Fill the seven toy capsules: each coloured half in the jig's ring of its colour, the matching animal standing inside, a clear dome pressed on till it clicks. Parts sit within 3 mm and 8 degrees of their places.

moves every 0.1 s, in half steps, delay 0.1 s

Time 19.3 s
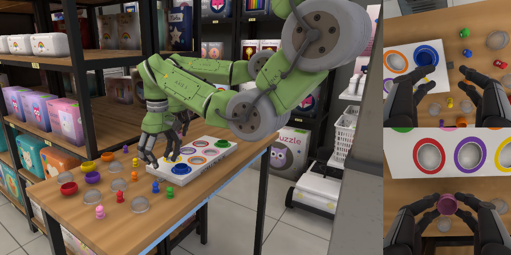C520 R487587481499600500438499421027t519479646i518522647m482522647r482479646e560522457 L475585420500600500424500435045t519530647i518469646m482469647r482531647e534536369

R584488429 L399498472500530503500
R587498427 L399500472500530503500
R586502428r500506498e585502469 L399500472500528503500
R576508435e576496476 L398500473500528503500
R565512447e563500483 L398500473500530503500e459498512
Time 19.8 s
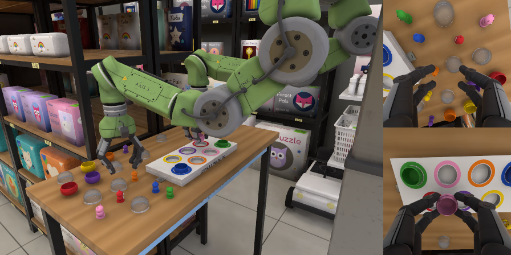C520 R508584463499600500438500421027t519479647i518522646m482521646r482479646e583525448 L448585413501600500410501457045t519531647i518469646m482469647r482531647e517536377

R544516463 L397500472498530501500
R526518477 L401498474498528501500
R514516489 L409500478500528503500
R506510495 L424506481500528503500
R504504499 L445508485500524503500
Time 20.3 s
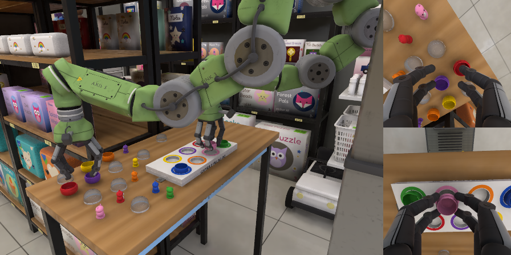C520 R516588456500600500438500421026t519479647i518522646m482521646r482479646e593526446 L423586406501600500402501483045t519531647i518469646m482469647r482531647e497532381

R503502500 L467508490500516503500
L485506497500508503500
L494502499
L499500498
L502500499
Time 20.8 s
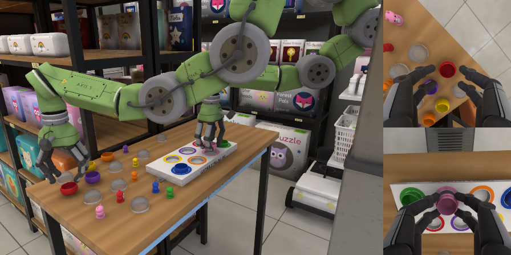C520 R517589456500600500438500421026t519479647i518522646m482521646r482479646e593526446 L416588404500600500400500493045t519531647i518469646m482469647r482531647e489530381

hold
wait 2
R503510500 L502522499
R503520500t500504499i500496499m500496499r500504499 L502544499t500497500i500502500m500503500r500497500
R503520500t500501500i500499500m500499500r500501500 L502544499t500495500i500505500m500505500r500495500
R503510500t500499500i500501500m500501500r500499500 L500526500t500495500m500505500r500495500
